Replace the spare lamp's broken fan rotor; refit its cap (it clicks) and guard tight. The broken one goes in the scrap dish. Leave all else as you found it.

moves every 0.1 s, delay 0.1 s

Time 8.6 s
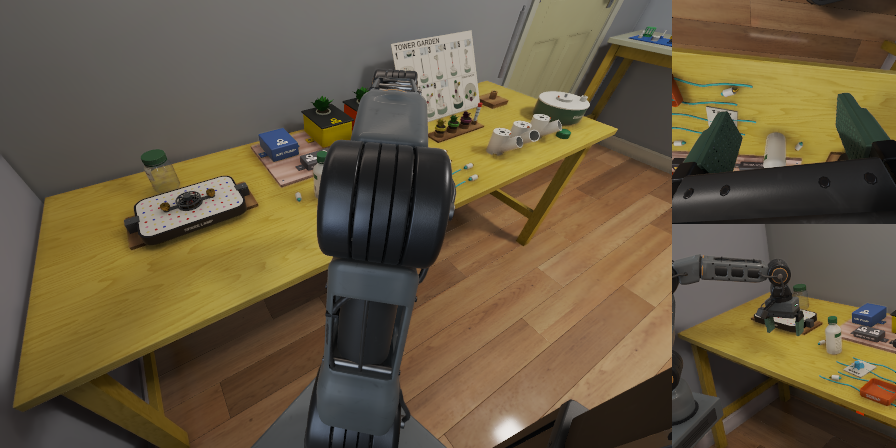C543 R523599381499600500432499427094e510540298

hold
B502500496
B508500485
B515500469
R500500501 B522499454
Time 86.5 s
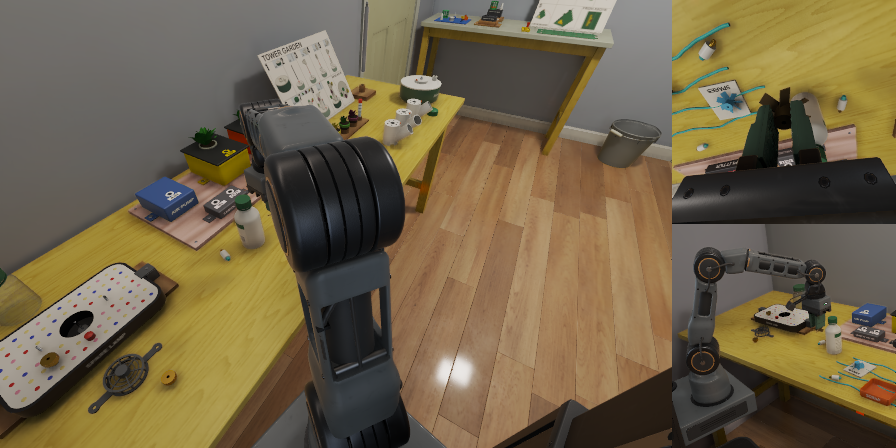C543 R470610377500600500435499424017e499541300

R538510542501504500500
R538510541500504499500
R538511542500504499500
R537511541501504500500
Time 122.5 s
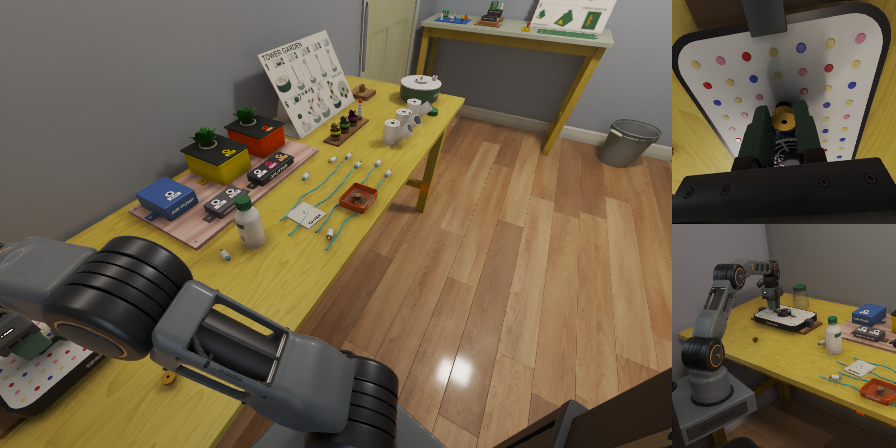C543 R366633309501600500418501558022e447567293

R500497500500560501500
R500497500500556501500
R500496500500535500500
R500496500500512500500
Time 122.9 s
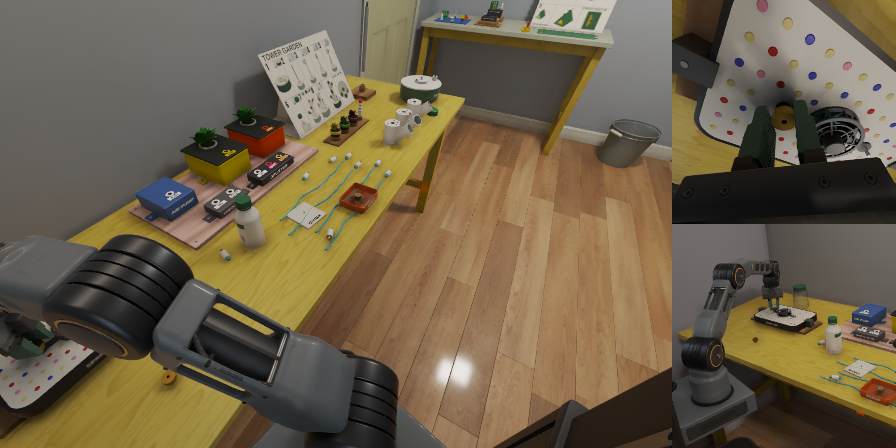C543 R366633309500600500488500599022e448566293

hold
hold
R500498500500500501510
R500499500500495501505
R500499500500474500500
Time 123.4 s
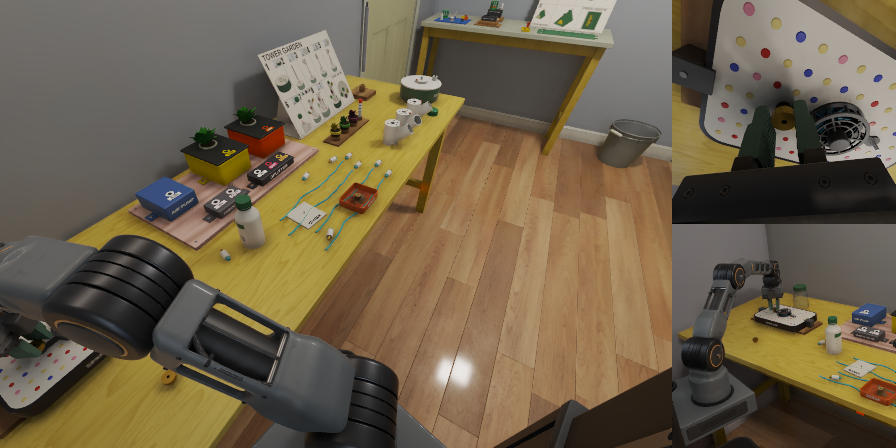C543 R366633309500600500492500600022e448566293

R500499500501453499500
R500499500501443500500
R500501500500440499500
R501501500500440499500
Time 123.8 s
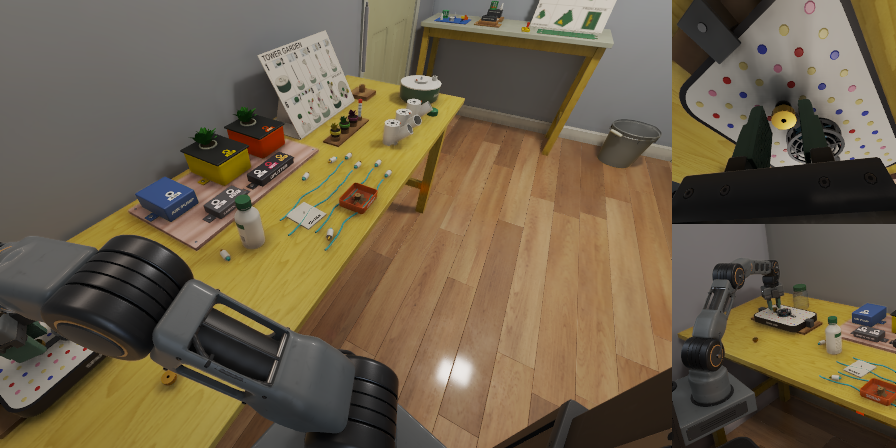C543 R366633309500600500438499578027e448566293

R501501500500440499500
R500500500500441500500
R500500500500441500500
R500500500500440499500
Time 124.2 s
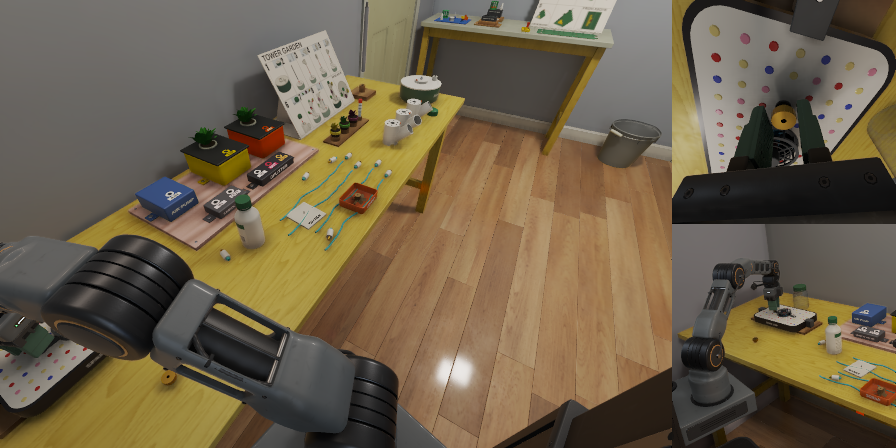C543 R366633309500600500400500500027e448566293

R500500500500440499500
R500500500500440500500
R501500500500440500500
R500500501501440500500
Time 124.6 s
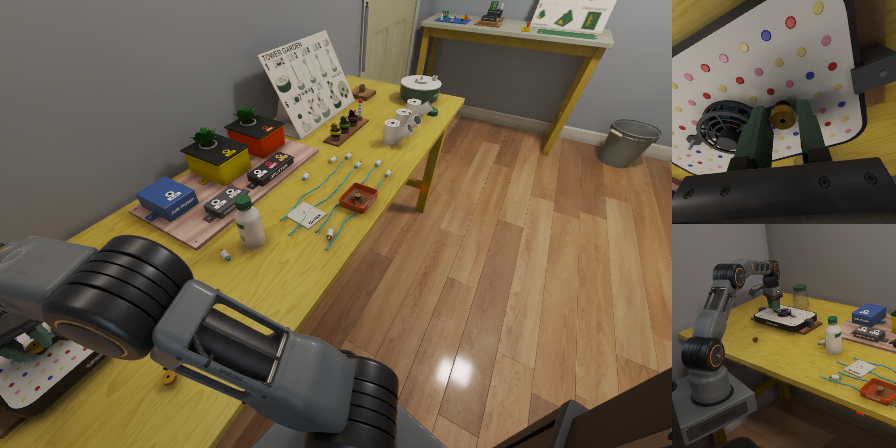C543 R366633309500600500437500422027e448566293

R500500500501441500500
R500499500500440499500
R500500500500440499500
R500501500500440500500
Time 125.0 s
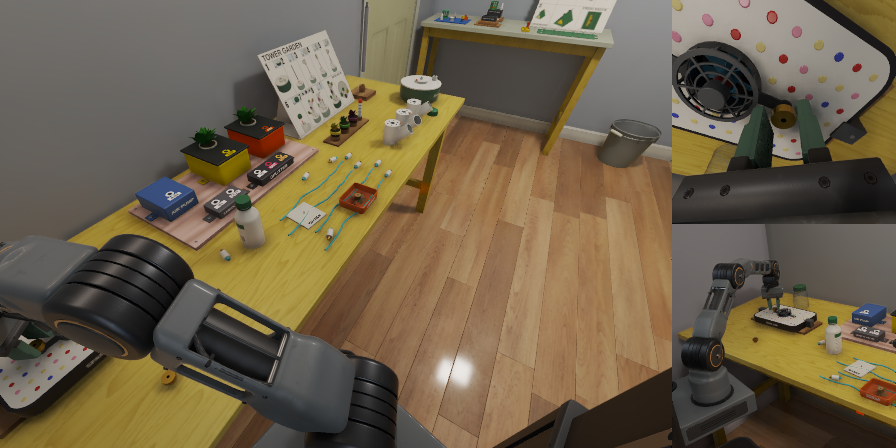C543 R366633309500600500523500403027e448566293

R500500500500440500500
R500499500501440500500
R500500500501440500500
R500500500500441499500
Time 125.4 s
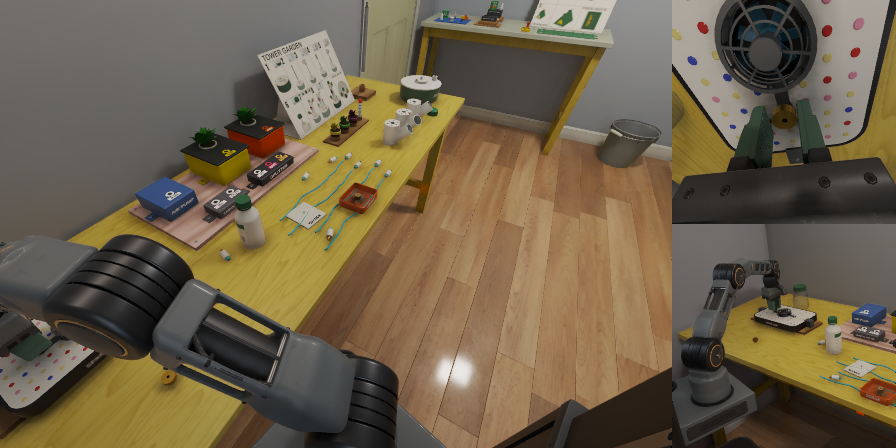C543 R366633309500600500590500457027e448566293

R500500500500440499500
R500500500500440500500
R500500500500440500500
R500500500500441500500
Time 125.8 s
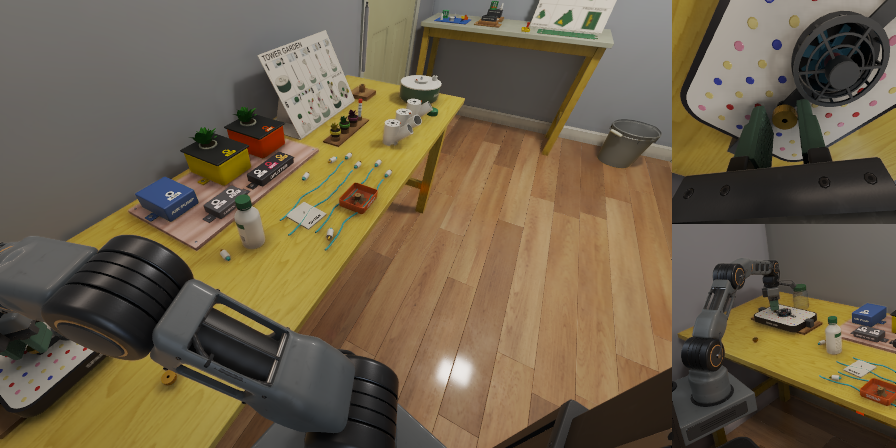C543 R366633309500600500590500544027e447566293

R500500500501444500500
R500500500501465500500
R500500500500487500500
hold
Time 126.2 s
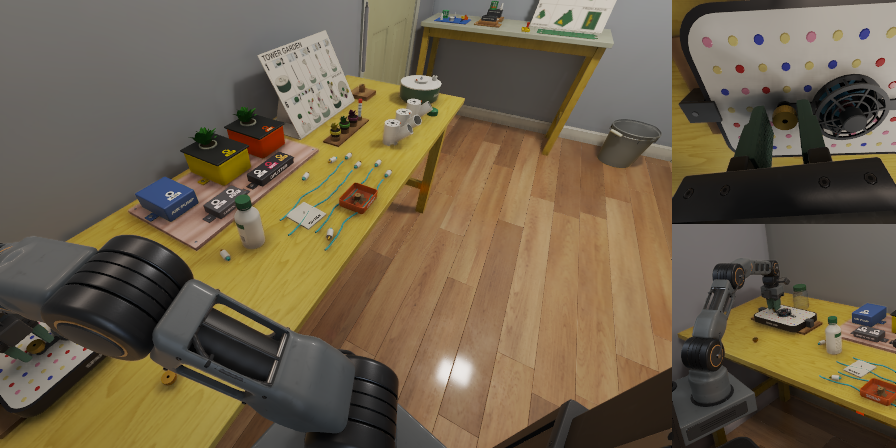C543 R366633309500600500537500593027e448566293

hold
R500500500500501500492
R501500501500505500500
R501500501500526500500
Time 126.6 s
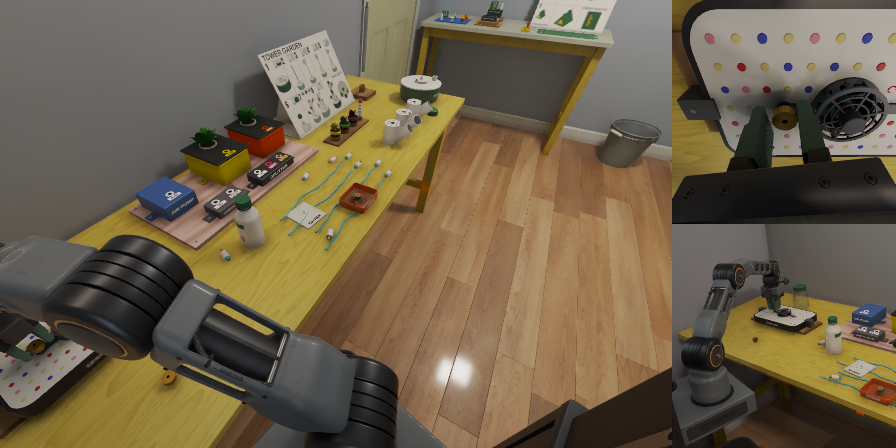C543 R366633309500600500536500593027e448566293

R500500500500548500500
R500500500500558500500
R500500500500559501500
R500500500500559501500
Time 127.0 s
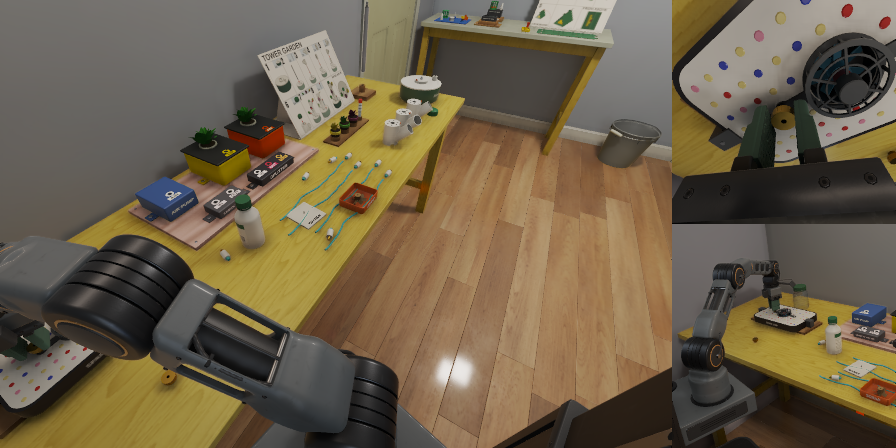C543 R366633309500600500588500548022e448566293

R500500500499560500496
R500500500499561500500
R500500500500560501500
R500500500500560501500
